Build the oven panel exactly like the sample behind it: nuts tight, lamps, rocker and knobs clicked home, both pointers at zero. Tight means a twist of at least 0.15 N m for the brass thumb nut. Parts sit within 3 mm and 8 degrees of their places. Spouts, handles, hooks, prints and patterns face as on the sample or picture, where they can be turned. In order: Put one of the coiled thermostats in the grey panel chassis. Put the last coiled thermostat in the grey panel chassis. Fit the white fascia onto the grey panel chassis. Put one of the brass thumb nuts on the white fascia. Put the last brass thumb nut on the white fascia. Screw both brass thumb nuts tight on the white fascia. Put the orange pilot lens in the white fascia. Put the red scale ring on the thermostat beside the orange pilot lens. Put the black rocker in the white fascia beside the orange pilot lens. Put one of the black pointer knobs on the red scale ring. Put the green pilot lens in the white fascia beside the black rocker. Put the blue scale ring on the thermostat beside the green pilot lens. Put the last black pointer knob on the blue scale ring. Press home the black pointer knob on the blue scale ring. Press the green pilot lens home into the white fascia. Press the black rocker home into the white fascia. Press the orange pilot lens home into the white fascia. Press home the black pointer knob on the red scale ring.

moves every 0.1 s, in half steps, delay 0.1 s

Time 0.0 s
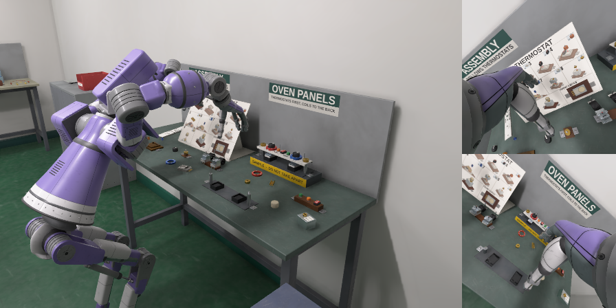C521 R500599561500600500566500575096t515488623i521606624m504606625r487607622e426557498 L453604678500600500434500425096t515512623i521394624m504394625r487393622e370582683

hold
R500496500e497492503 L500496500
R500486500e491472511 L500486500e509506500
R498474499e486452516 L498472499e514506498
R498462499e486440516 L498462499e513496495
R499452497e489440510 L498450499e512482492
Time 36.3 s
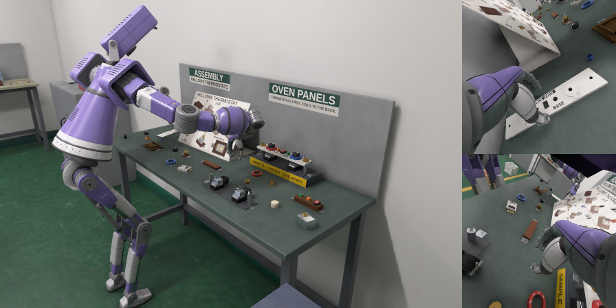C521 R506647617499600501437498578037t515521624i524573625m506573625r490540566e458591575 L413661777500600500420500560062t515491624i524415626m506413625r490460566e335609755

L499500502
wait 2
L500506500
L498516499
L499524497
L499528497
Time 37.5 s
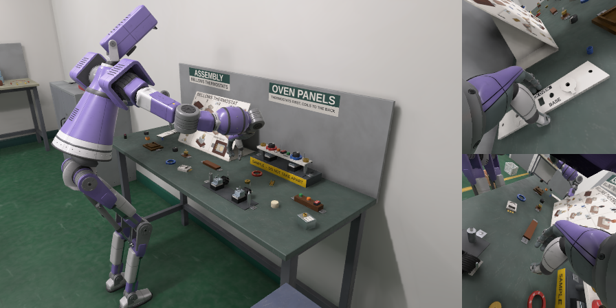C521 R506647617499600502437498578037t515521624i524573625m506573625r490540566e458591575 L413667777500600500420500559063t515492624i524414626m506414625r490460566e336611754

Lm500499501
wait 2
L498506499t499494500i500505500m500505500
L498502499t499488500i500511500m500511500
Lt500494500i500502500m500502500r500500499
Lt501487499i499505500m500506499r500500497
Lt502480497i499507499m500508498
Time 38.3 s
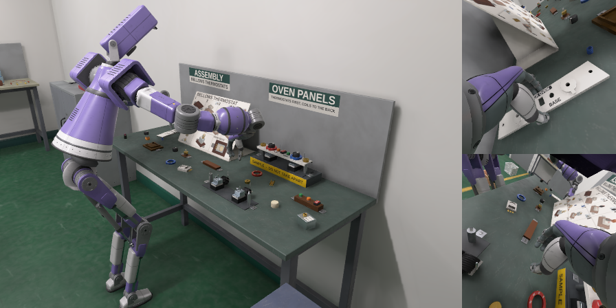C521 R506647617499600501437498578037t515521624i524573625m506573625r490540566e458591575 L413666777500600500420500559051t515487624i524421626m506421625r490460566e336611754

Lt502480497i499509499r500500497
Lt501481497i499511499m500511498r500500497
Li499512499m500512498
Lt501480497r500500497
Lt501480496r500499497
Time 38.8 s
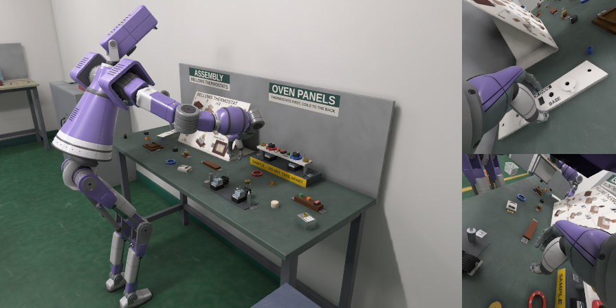C521 R506647617499600502437498578037t515521624i524573625m506573625r490540566e458591575 L413666777500600500420500559048t515483624i523421625m506421625r490460562e336611754

R499500502 L499502502
R490498513 L499498502i500510498r500499497
R478498528 L499492502
R459496550 L500478500
R445494567 L501462498t500479496m499510498r500499499
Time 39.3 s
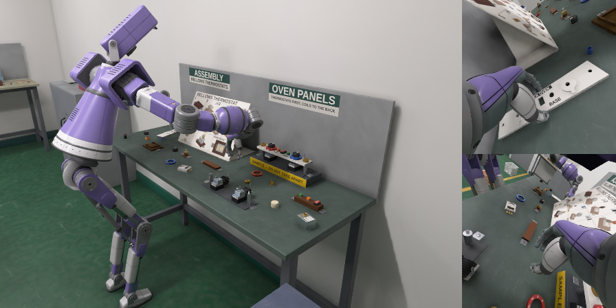C521 R504647620499600501437499578037t515521624i524573625m506573625r490540566e457591574 L413666777500600500420500559047t515484624i524422625m507422625r490458557e336611754

R433492579500498500500 L500432496500496500500
R431492583 L499410488500490500500
R431492583500498500500 L497420474500478500500
R431492583 L497448459500468500500e447486506
R435492578500500500500 L496476452500462500500
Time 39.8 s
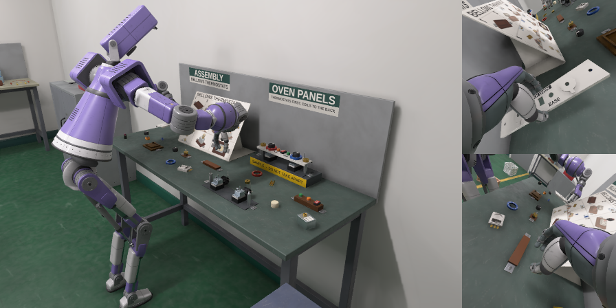C521 R488645639500600501436500577037t515521624i524573625m506573625r490540566e455591571 L413650774500600501415500553047t514484624i524422625m506421625r490457556e330606757

R442492573500500500500e507514519 L496488452500460500500
R458494553 L496496452498460499500t503480496m500511497r500499499
R473496534 L498498453498460499500
R485500517 L497500450498460499500
R494500508 L498498451498462499500
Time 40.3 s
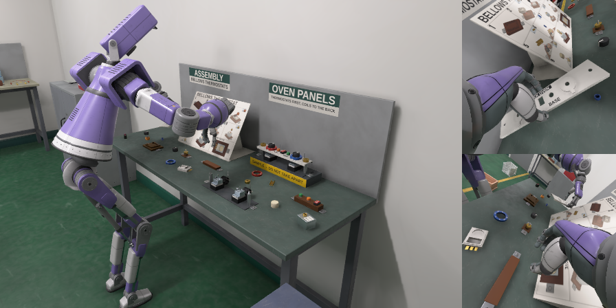C521 R475643654500600500436500577037t515521624i524573625m506573625r490540566e456594575 L412646762500600501402500521047t515484624i524422625m506422625r490457556e318606755

R497500503 L497498450498462499500
L497498454500462500500
L496500452500460500500
L498498453500460500500
L498498453498460499500
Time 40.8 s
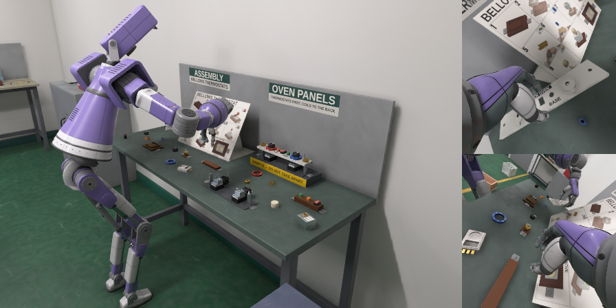C521 R474643655500600500436500577037t515521624i524573625m506573625r490540566e456595575 L412646750500600501401500487047t515484624i524422625m506422625r490457555e314609752

L498498453497460501500
L496500452499460502500
L498500453500462500500
L498498453500462500500
L498498457500466500500
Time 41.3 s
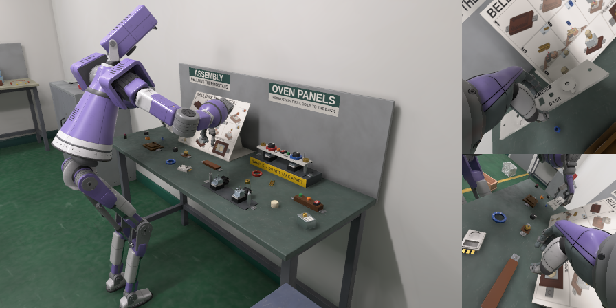C521 R474643655500600500436500577037t515521624i524573625m506573625r490540566e456595575 L411646738500600500411500454047t515484624i524422625m506422625r490457555e319619746

L497498468500474500500
L499500478500482500500
L499500488
L500500496501496503500
Lt500479496
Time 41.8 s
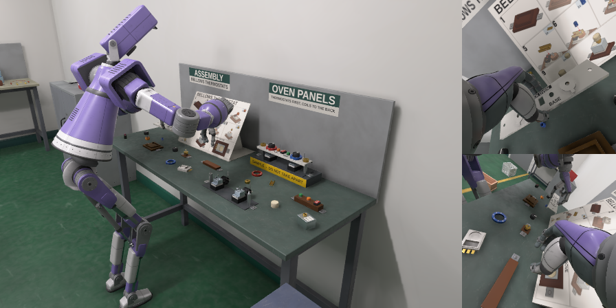C521 R474643655500600500436500577037t515521624i524573625m506573625r490540566e456595575 L411646730501600500423501436047t515484624i524422625m506422625r490457555e326626740

hold
L500500500
hold
hold
B500499500
B499497500
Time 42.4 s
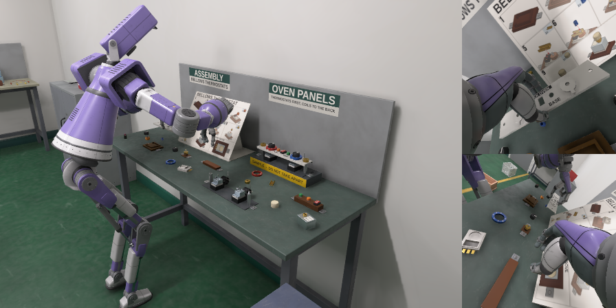C521 R474643655500600500436500577037t515521624i524573625m506573625r490540566e456595575 L411646730500600500423500436047t515484624i524422625m506422625r490457555e327626740

B499495500
B498492500
B498490500
B497488500
B497486500
